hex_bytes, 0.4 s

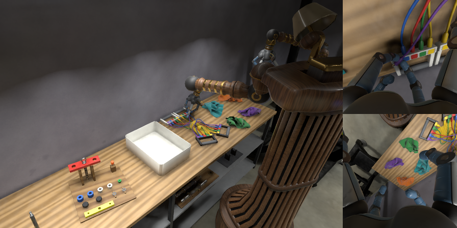R 751 665 1702, 0 100 0, -70 0 72, 163, tips 0 -148 155, 80 0 179, 0 35 132, -80 0 179. L 230 1127 1817, -22 98 2, -25 -4 -97, 163, tips 0 148 155, 14 0 178, 0 -34 132, -13 1 176. Base. Camera 1170, 3 54 84, 100 -5 0

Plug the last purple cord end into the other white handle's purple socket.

7FC7FC8008008008002AE80080080080080080080080080080080080080B7F783F7F87857F82A3800800800800800800800800800800800800800800800
